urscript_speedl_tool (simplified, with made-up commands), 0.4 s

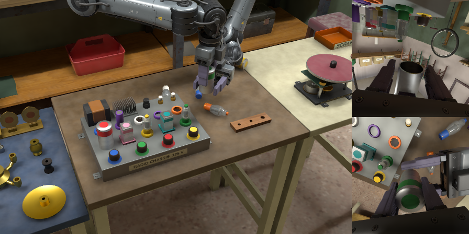R 107 684 1015, 0 100 1, 47 -1 89, 44. L 107 721 1015, -46 0 -89, 89 0 -46, 58. Base. Camera 880, 1 64 77, 100 -2 0

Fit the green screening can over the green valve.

right: speedl(in_tool([0.024, -0.080, 0.007, 0.00, 0.00, -0.10]), a=5)
right: rq_move(163)
left: speedl(in_tool([0.006, -0.004, -0.080, 0.00, 0.17, -0.01]), a=5)
left: rq_move(89)
set_base([0.000, 0.000, 0.000])
